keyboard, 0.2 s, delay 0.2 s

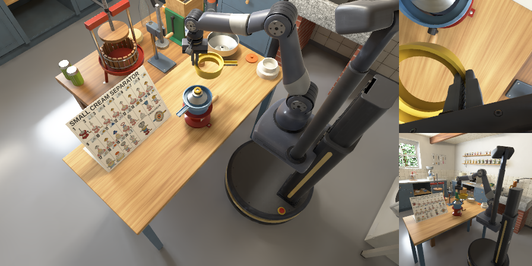R -13 908 926, -1 100 -1, -100 -1 -1, 5. Base. Camera 1155, 1 86 51, 100 -1 0

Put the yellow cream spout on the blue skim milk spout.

> a5 r14 s34 q8 x5
